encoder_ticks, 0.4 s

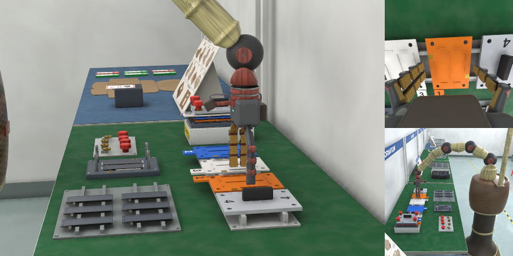R joints 14 62 23 51 0 44 -14, 753 -182 845, -1 0 -100, -1 -100 0, 128. Torso joints 385. Base. Camera 469 -1563 1277, 12 97 -22, 99 -12 -2
2210,2755,2314,2623,2052,2548,1890,128,385,0,0,2048

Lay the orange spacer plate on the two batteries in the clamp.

2213,2764,2315,2618,2052,2543,1887,128,385,0,0,2048
